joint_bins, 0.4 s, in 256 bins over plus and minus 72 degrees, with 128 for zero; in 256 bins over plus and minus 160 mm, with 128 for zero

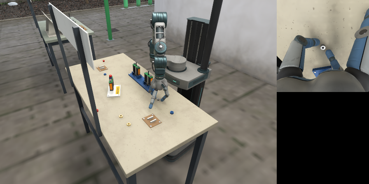R joints 54 -105 26 110 0 44 117, 392 155 18, 0 0 -100, 41 -91 0, 31, tips 0 -25 158, 124 0 138, 0 25 157, -124 0 138. Torso joints 576. Base. Camera 1042 828 732, -48 -66 -58, -80 60 -2

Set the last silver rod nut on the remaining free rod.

128 128 128 128 128 128 128 22 128 132 128 128 128 128 128 125 128 128 128 128 128 128 128 128
